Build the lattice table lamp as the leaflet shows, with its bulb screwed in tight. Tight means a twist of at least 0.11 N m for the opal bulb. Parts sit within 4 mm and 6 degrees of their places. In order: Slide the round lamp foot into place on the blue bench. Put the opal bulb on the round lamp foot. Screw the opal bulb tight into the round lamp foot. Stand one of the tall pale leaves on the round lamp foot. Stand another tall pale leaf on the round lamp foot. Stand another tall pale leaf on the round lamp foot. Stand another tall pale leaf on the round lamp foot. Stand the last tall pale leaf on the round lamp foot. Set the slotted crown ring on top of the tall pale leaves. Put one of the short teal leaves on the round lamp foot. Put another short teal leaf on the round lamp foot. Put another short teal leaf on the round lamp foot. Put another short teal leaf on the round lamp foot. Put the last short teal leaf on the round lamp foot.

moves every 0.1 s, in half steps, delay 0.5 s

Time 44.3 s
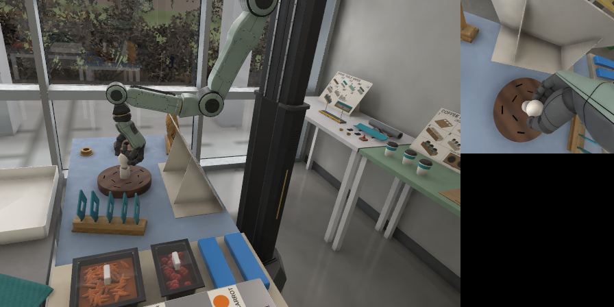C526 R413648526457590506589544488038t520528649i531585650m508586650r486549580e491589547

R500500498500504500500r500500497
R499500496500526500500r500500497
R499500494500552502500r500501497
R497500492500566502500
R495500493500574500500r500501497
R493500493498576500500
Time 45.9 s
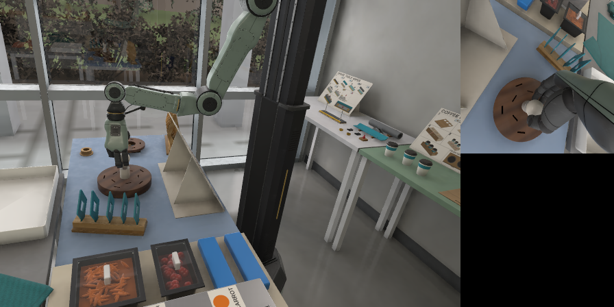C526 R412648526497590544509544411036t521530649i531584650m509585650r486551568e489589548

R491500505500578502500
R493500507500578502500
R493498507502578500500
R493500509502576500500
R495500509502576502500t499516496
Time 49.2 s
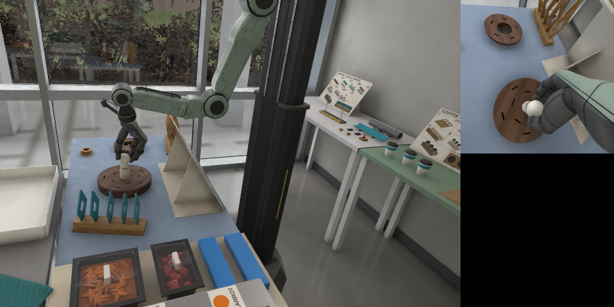C526 R412649527473590466555543571037t518528649i531584649m508586649r486552567e495591548

Rt501496500m500502500r500497509
R500498500500498500500t501499500m500499500r500498508
R498500500500478500500r500500506
R496500503500454500500
R494500503500438500500
R494500503500428500500r500500501
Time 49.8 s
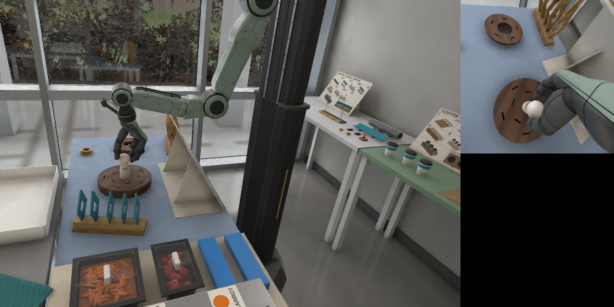C526 R412649527473590466555544571051t519521649i531590649m508592650r486549572e495591548

R492500501500426500500
R492498501500426500500
R494500499500426500500
R494500497500426502500
R494500497500426502500
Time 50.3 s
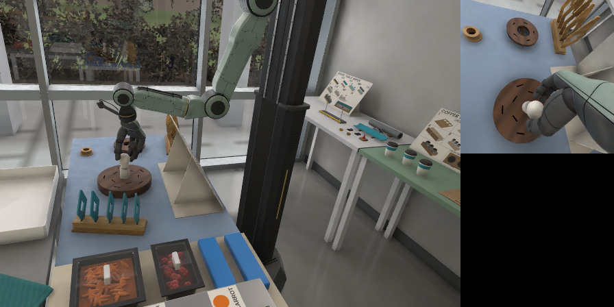C526 R412649527488590458524544587051t519521649i531591649m508591650r486549579e497592549

R494500497500426500500
R495500495500424500500
R495500495498424500500
R497500494498424500500
R497500492500424500500
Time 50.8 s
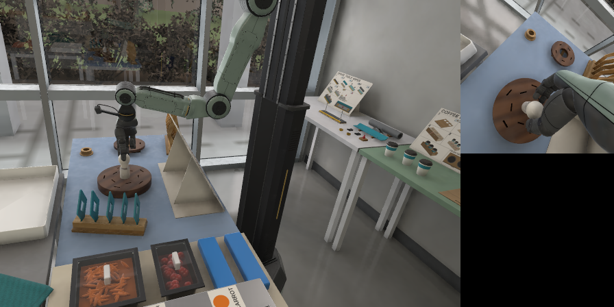C526 R411649527517590460467544584051t519521649i531591649m508591650r486548580e498592550

R499500492500424502500
R499498492500422500500
R499498492500422500500
R501500494498424500500
R505502493498424500500
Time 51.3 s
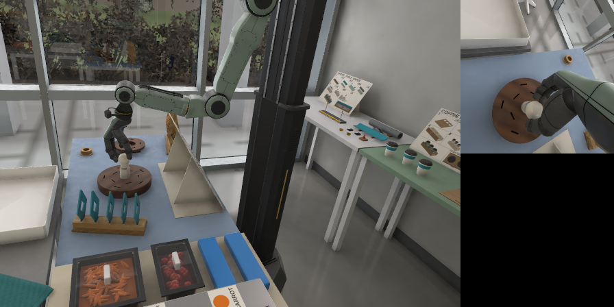C526 R410649527541590484417544533051t519521649i531591649m508591650r486548580e497591550

R505500493500422500500
R505498493500422500500
R505498493498422500500
R505500495500422498500
R508500497500422498500
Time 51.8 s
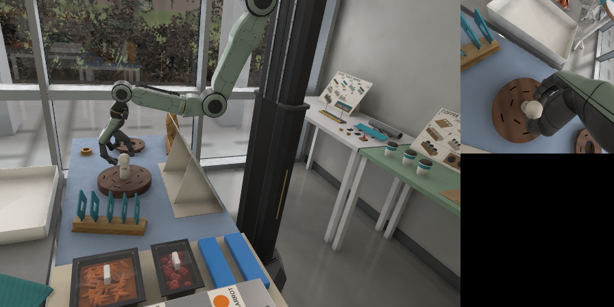C526 R410649526541590516417544467051t519521649i531591649m508591650r486548580e494591550

R508500499500420500500
R508500499500420500500
R508500501500420498500
R508500501500420498500
R508500503500420500500
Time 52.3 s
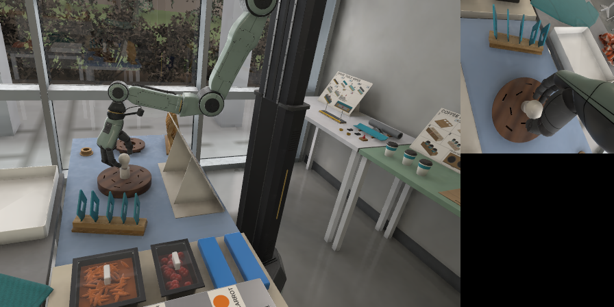C526 R411649525518590540463544418051t519521649i531591649m508591650r486548580e490589549

R506500503500420500500
R507500505500420498500
R505500505500420498500
R505500507502422500500
R503500508502424500500
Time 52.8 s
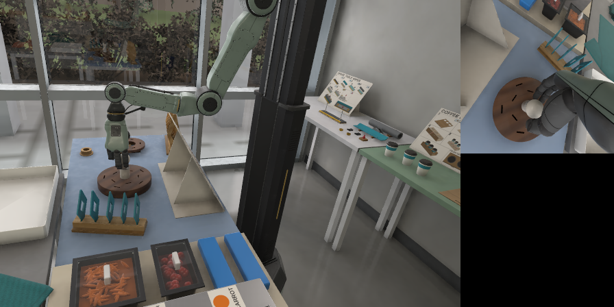C526 R412649525485590541531544416051t519521649i531591649m508591650r486548580e489589548

R503500506500430500500
R501500506500438500500
R501500506502456500500
hold
hold
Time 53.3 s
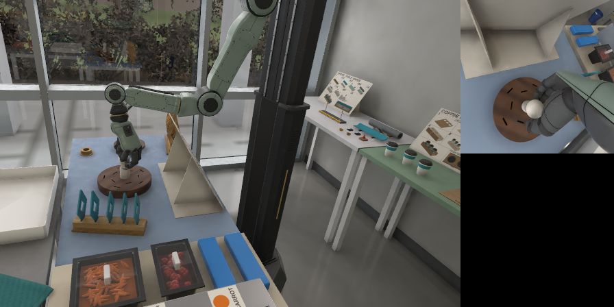C526 R412649526460590519581544461051t519521649i531591649m508591650r486548580e490589547

hold
R500500498500500500500t500504500i500497500m500496500
Rt500505500i500496500m500495500
Rt500505500m500495500
Rt500504500i500496500m500495500
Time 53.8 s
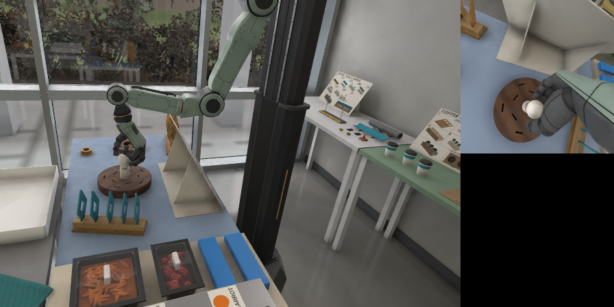C526 R413649527456590502590544496051t519521649i531591649m508591650r486548580e491590547

Rt500504500i500496500m500500501
Rt500504500m500501500
Rt500504500i500502500
Rt500503499i500499500m500496499
Rt500508498i499495499m500493498r500500497
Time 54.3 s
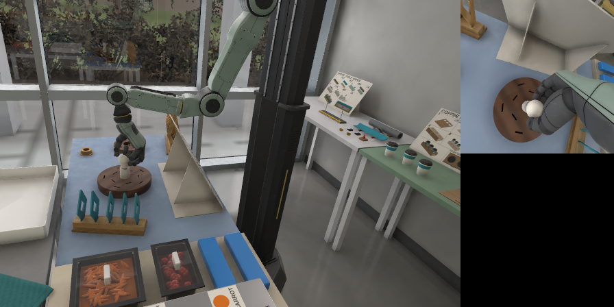C526 R413649526456590502590544496041t520526649i531587649m508586650r486548580e491589547

Rt501513497i499491499m500491498r500500496
Rt501509498i499494499m500494498
Rr500500497
R498500500500516500500i499496499r500500497
R497500496500540500500r500500497
R497500494500560500500r500501497
R497500494500570500500t501511498i499494499m500494498r500501497
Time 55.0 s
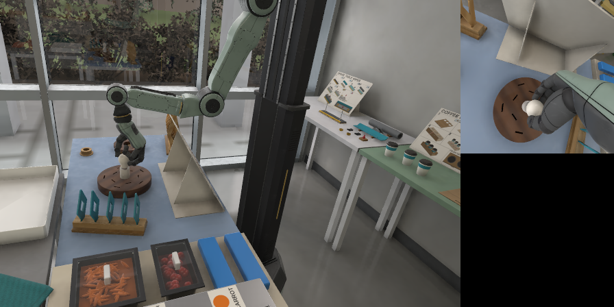C526 R412649526456590502590544496036t520529648i531585650m508585650r486549577e491589547

R495500495500574502500t501510498r500501497
R495500493498576502500t501511498m500493498r500501497
R493500495498578500500t501513497i499493498m499492498r500501497
R491500495498580500500r500501498
R491500495500580502500i499493499r500502499
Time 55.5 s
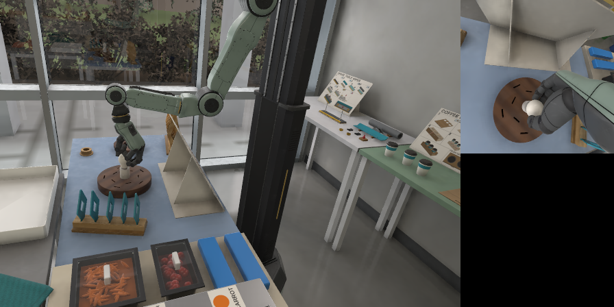C526 R412649526460590517583544466036t520530648i531585650m508585650r486549572e489589547

R492500497500580502500m500493498
R490500497500580502500
R490500499500582502500
R490500501500582502500
R490500501500580502500
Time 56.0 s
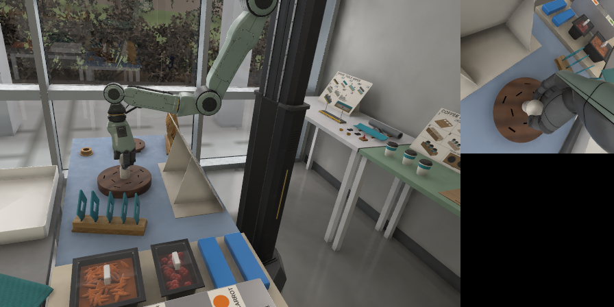C526 R412649526480590539544544421036t520530648i531585649m508585650r486551568e488588548

R490500503500578502500
R491500505500578502500t499513497
R491500505500578502500
R493500507500578500500
R493498507502578500500
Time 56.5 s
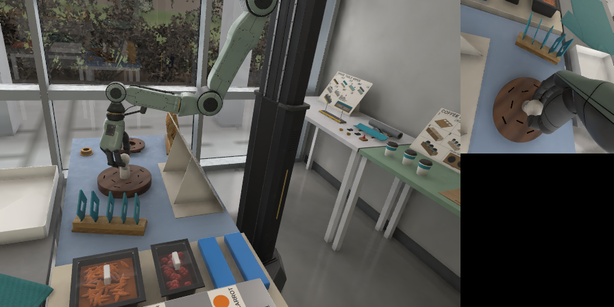C526 R411649526513590542475544414036t521529648i531585650m508584649r486552568e490589549

R495498509502578502500
R495500509502578502500
R497498508502578500500
R497498508502576500500
R499500510502574500500
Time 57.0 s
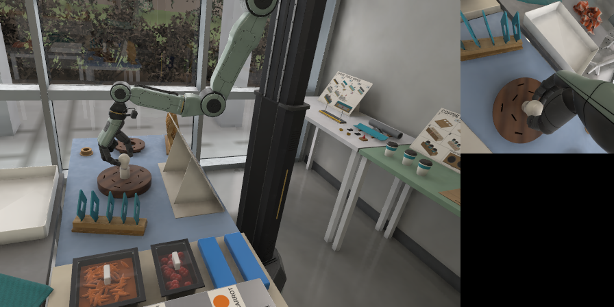C526 R411649526539590521422544455036t520529648i531584650m508583649r486552568e493590550

R501498510502576500500
R503498508502576500500t500515497i500496499m500496499
R503500508500576500500
R505500507500576500500
R505498507502576498500
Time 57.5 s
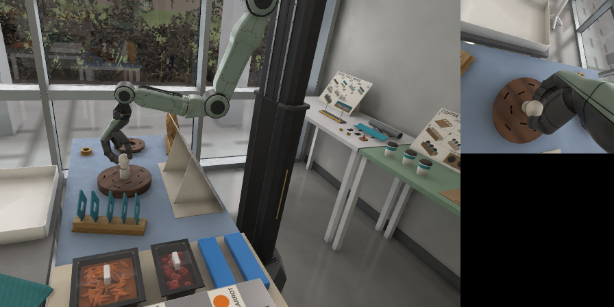C526 R411649527542590486414544527036t519528648i530583650m508583649r486552568e497592551

R507500505502574498500
R506500503500576498500
R508500503500576498500t504515497i499496499m500495499
R508500501500574498500
R508500501500574498500
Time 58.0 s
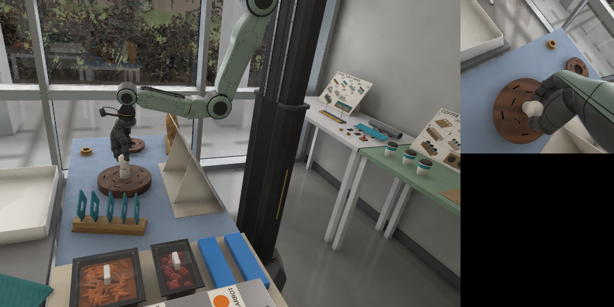C526 R411649527521590462455544578036t517528648i531583650m508584649r486552568e499592550

R506500499500572498500
R506500499500568498500
R506500497500562498500
R504500497500542498500
R500500500
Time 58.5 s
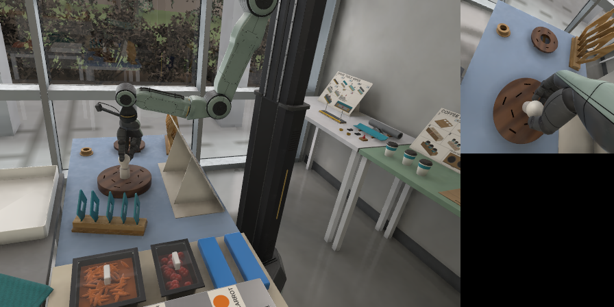C526 R412649527493590457512544589036t517529648i531583650m508584650r486552568e498592549

hold
Rt504514497i499494499m500494498
Rt504512498i499495499
Rt502506499i500498499m500497499
Rt499500500i501500500m500500501
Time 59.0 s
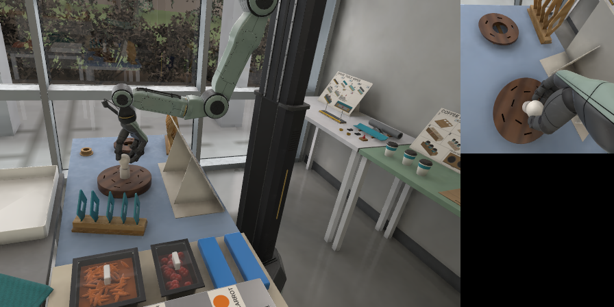C526 R412649527470590468560543567036t518529648i531584650m508584650r486552568e495591548

Rt500499500i500501500m500501500
Rm500501500
Rt500499500i499501500
Rt500498500i500502500m500502500
R502500500t501493500i500506500m500506500r500499502
Rt501494500r500498506
